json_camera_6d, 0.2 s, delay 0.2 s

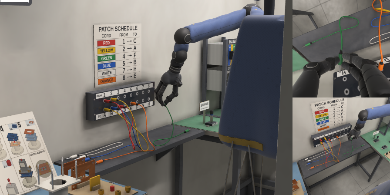R 92 18 2406, -28 86 42, -86 -4 -51, 4, tips 0 -16 176, 15 11 178, -15 11 178. Base. Camera 1481, 0 -98 -18
{"arm": {"position": [0.092, 0.018, 2.406], "rotation": [0.426, 0.502, -0.753, -0.859, -0.036, -0.510], "gripper": 0.004, "thumb": [0.000, -0.016, 0.176], "index": [0.015, 0.011, 0.178], "middle": [-0.015, 0.011, 0.178]}, "base": [0.000, 0.000, 0.000]}

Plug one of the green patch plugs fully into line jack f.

{"arm": {"position": [0.044, -0.006, 2.372], "rotation": [0.660, 0.315, -0.682, -0.736, 0.091, -0.671], "gripper": 0.000, "thumb": [0.000, 0.015, 0.159], "index": [0.015, -0.011, 0.166], "middle": [-0.015, -0.011, 0.166]}, "base": [0.000, 0.000, 0.000]}
